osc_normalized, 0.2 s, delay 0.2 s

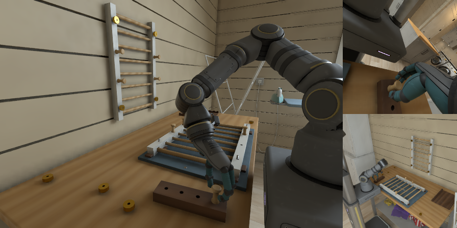R 273 143 58, -1 0 -100, -78 62 1, 30, tips 13 18 105, 20 61 106, 5 61 105. Base. Camera 216 474 309, 45 -86 -24, -89 -46 0

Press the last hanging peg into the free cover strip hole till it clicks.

[0.003, -0.002, -0.004, 0.000, 0.000, 0.000, 0.26, 0.000, 0.000, 0.000, 0.000, 0.000, 0.000, 0.000, 0.000, 0.000, 0.000, 0.000, 0.000]
